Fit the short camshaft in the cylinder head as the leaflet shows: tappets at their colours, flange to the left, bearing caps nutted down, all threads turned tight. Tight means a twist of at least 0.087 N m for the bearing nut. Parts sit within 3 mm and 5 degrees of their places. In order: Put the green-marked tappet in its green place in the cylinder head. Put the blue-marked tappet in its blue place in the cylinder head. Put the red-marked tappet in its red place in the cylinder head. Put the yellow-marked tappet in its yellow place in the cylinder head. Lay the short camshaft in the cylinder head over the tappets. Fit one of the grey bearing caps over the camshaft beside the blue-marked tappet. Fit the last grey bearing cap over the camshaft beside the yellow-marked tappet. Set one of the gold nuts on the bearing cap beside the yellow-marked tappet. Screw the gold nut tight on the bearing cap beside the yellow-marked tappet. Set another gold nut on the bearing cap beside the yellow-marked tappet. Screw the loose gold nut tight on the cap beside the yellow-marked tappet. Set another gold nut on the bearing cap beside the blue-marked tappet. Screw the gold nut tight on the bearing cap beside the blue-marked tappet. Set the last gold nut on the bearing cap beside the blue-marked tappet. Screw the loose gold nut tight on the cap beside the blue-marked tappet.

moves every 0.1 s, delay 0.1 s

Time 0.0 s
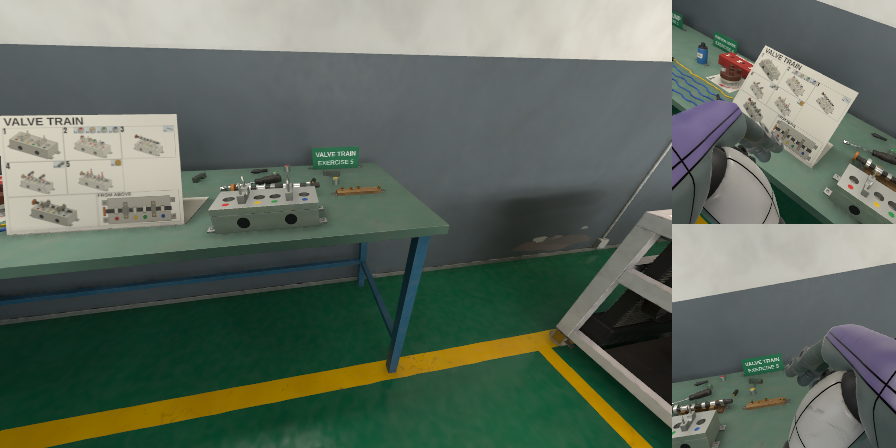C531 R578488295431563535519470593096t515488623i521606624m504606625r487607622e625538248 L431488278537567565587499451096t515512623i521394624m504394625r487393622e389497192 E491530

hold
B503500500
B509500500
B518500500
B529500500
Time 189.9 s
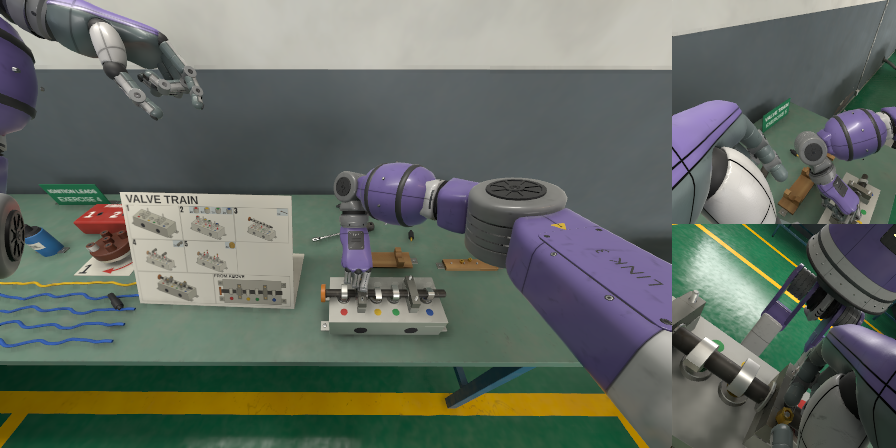C543 R515618328500600495508495400009t518530606i518564608m506543574r490540566e556549304 L445523337549577459436500423025t515481625i515425625m506457574r490460566e403541289 E500542

R501501500501486499500
hold
hold
hold
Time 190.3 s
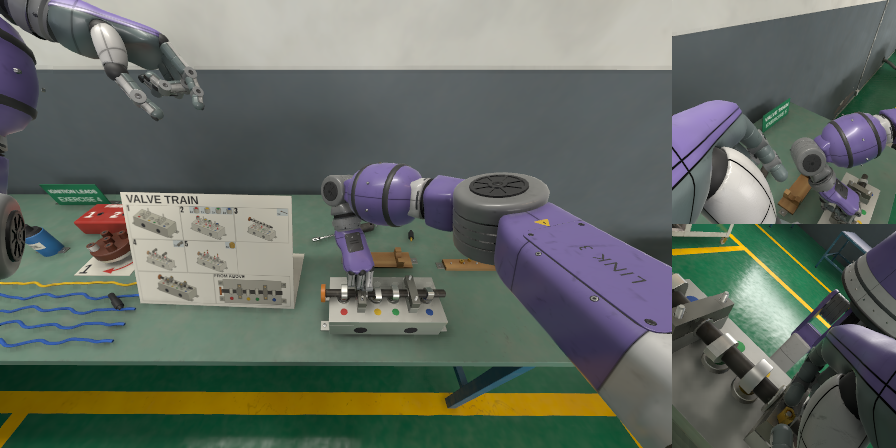C543 R515618328502600496525495403009t518530606i518564608m506543574r490540566e551548305 L445523337549577459436500423025t515481625i515425625m506457574r490460566e403541289 E500542

Rt500503500i500496500
Rt500505500i501495500
Ri501495500
Ri501495500
Ri500495500
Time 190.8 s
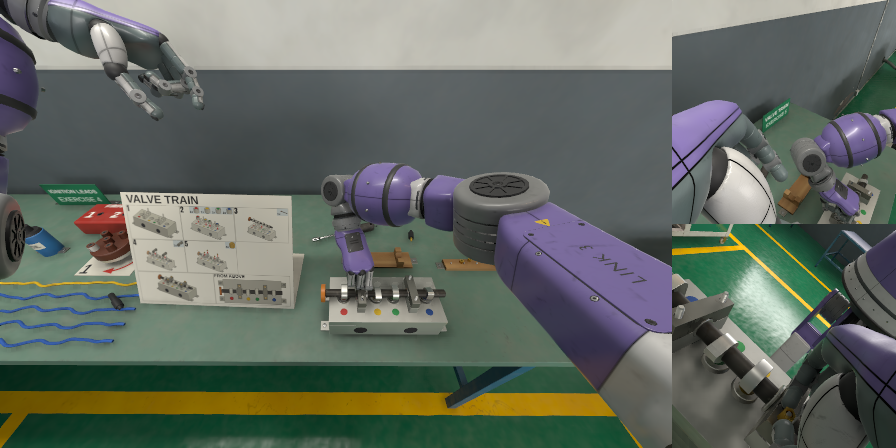C543 R515618328502600496525495403002t518534606i519559608m506543574r490540566e551548305 L445523337549577459436500423025t515481625i515425625m506457574r490460566e403541289 E500542

Rt500496500i500495500
Rt500499499i500498499
Rt501504498i501496497m500500498r500500497
Rt501509496i502493495m500500497
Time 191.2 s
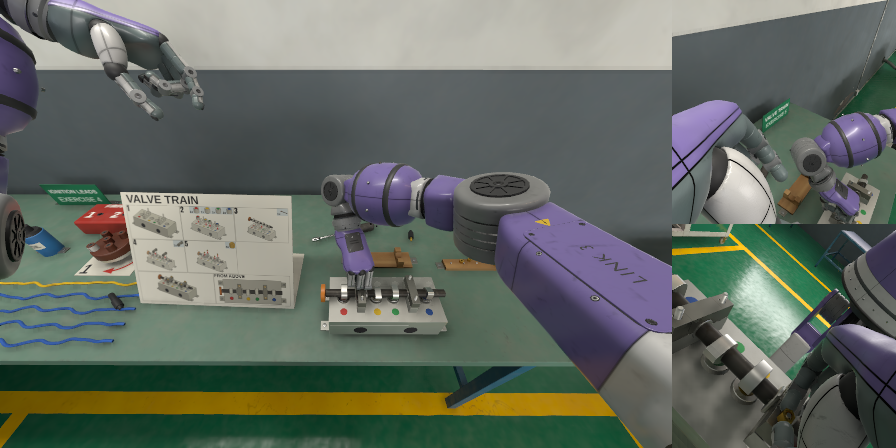C543 R515618328502600496525495403002t518533606i518556608m506543574r490540566e551548305 L445523337549577459436500423025t515481625i515425625m506457574r490460566e403541289 E500542

Rt501506497m500500497r500500497
R500500501500502500500t500505498i501494497m500500497r500500497
R500499501500510500500i500493497m500500497
R500499501500520500500m500500497r500500497
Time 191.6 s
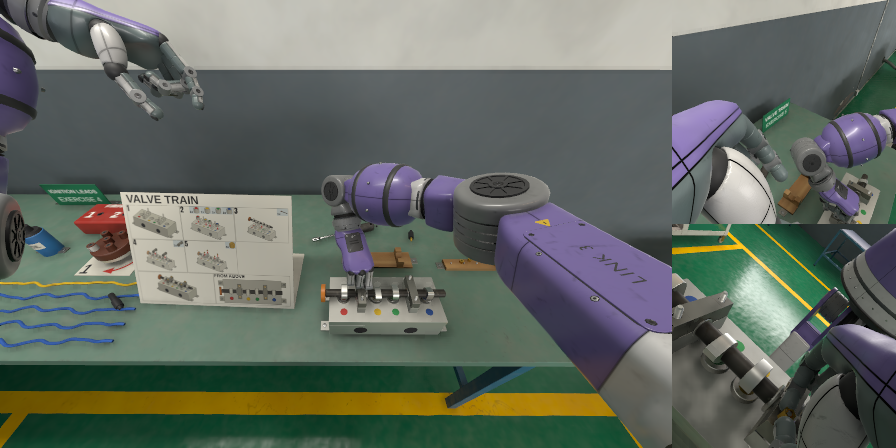C543 R515618328502600496523496403000t518536605i519556607m506544570r490541562e551548305 L445523337549577459436500423025t515481625i515425625m506457574r490460566e403541289 E500542

R500500501500532500500t501506498i501492496m500500497r500500497
R500500502500541500500t501507497i502491495m500500497e531502496
R500500502500548500500m500500497r500501497
R500500502500551501500m500500497e548500489
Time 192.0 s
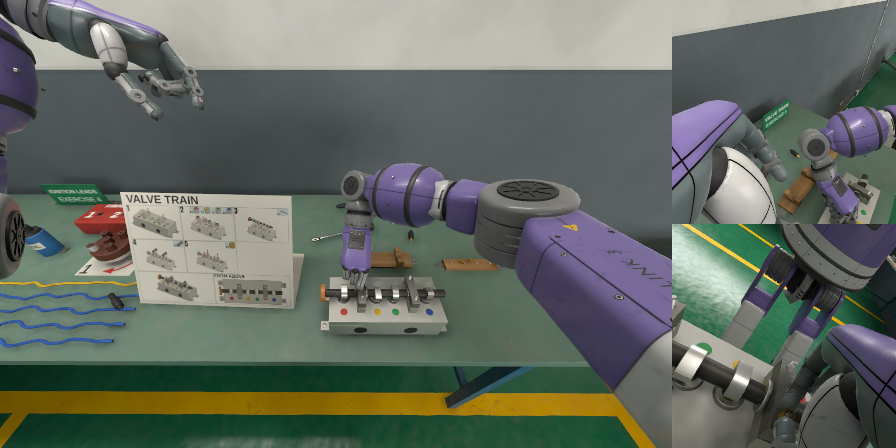C543 R515618328500600496476496403000t518536605i519556608m506544566r490541559e559550304 L445523337549577459436500423025t515481625i515425625m506457574r490460566e403541289 E500542

R501500502500550501500
R501500502500551500500m500501498r500501499
R502500502500551500500e550496479
R502499501500551501500
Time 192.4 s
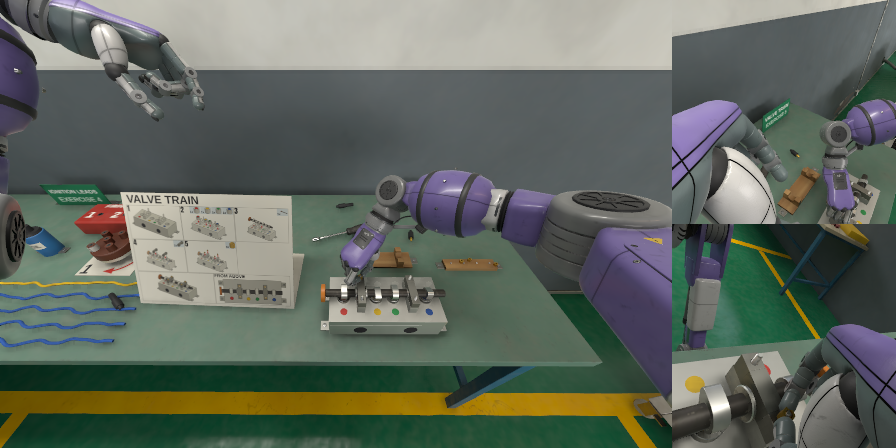C543 R515618329498600498418497443000t518536606i519555608m506544563r490542557e579550298 L445523337549577459436500423025t515481625i515425625m506457574r490460566e403541289 E500542

R502499501500550501500e540486479
R502499501501547501500
R501499501501537501500
R501499500500527501500e508478496
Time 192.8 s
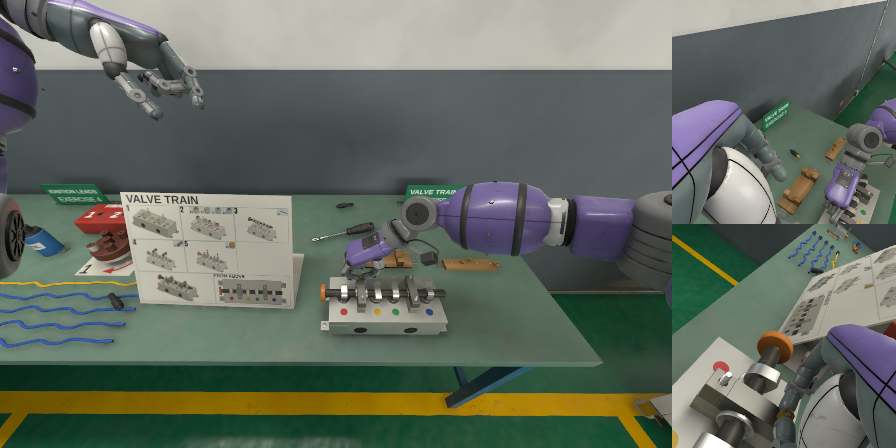C543 R515618329496600501400496506000t518536606i519555608m506545563r490542556e595544290 L445523337549577459436500423025t515481625i515425625m506457574r490460566e403541289 E500542

R501500500500522500500
R501500500500520500500e496471504
R501500500500520500500
R501500499500520500500
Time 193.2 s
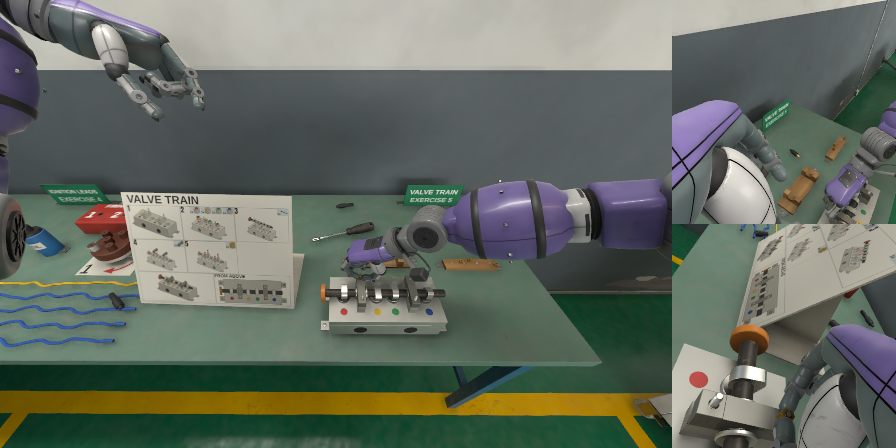C543 R515618330496600502407496536000t518536606i519555608m506545563r490542556e596535290 L445523337549577459436500423025t515481625i515425625m506457574r490460566e403541289 E500542

R501500499500522500500
R501500499500524501500
R501500500500525500500t502508496r500501499
R501500499500531500500
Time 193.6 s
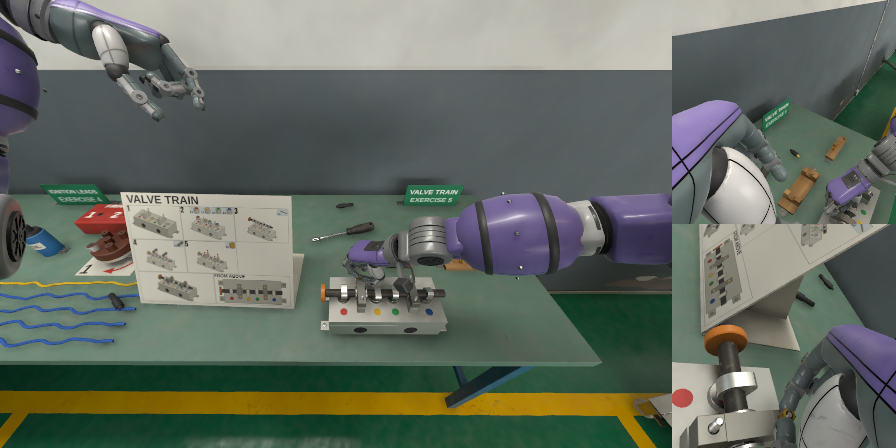C543 R515618329496600503422496563000t517536606i519555608m506545563r490542556e598538288 L445524337549577459436500423025t515481625i515425625m506457574r490460566e403541289 E500542

R501500499500540500500e496529499
R501500499501549500500
R501499499501551499500
R500499499500551499500e465524517
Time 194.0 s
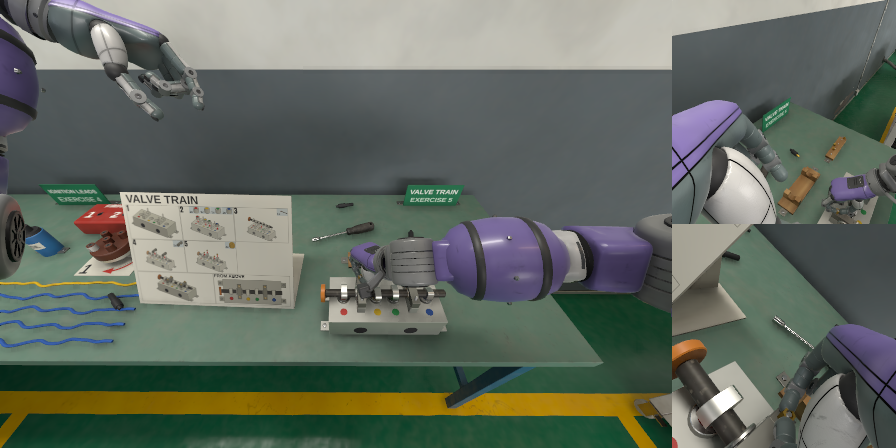C543 R516618329499600504469495595000t518536606i519555608m506545563r490543555e597549287 L445523337549577459436500423025t515481625i515425625m506457574r490460566e403541289 E500542

R500499499500551499500
R500499499501549499500e456521517
R499500498500548499500
R499499498500542499500e461517510
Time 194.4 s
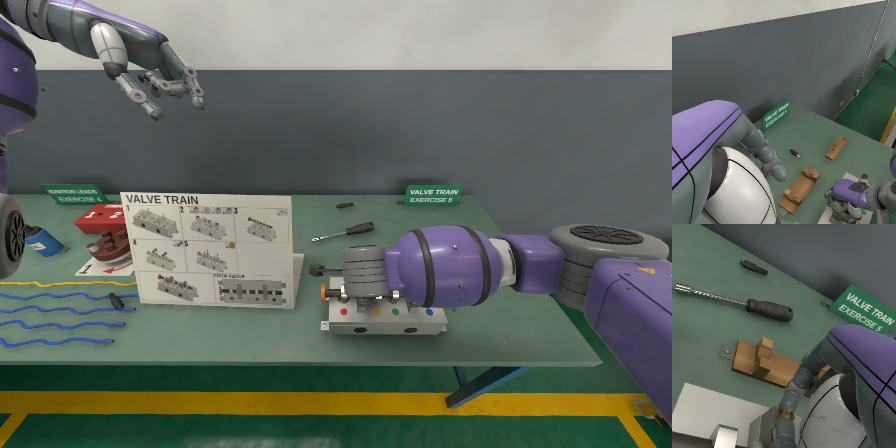C543 R516618329501600505537495593000t518535606i519555608m506545563r490543555e583559293 L445523337549577459436500423025t515481625i515425625m506457574r490460566e403540289 E500542

R499499499499533499500e469505509
R499499499499519499500
R499499499500509499500e490496505
hold
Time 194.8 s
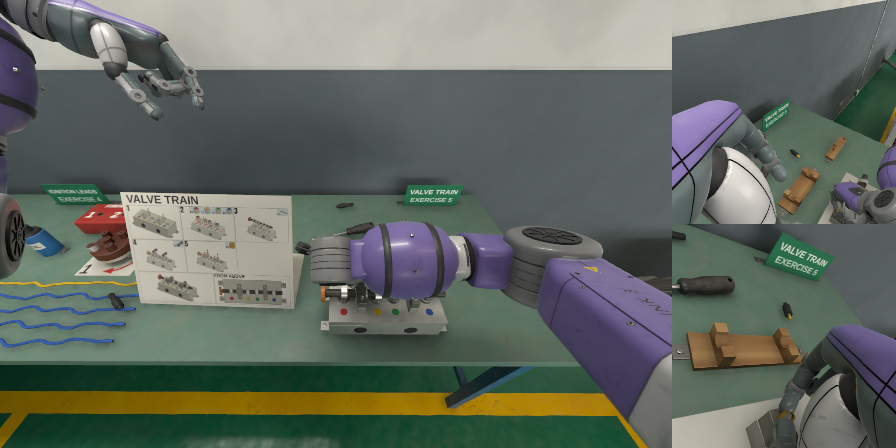C543 R516618328503600504570495571000t517535606i519555608m506545563r490543555e571563297 L445523337549577459436500423025t515481625i515425625m506457574r490460566e403541289 E500542

hold
R500499500499500500500
Re500504498
Re500510495
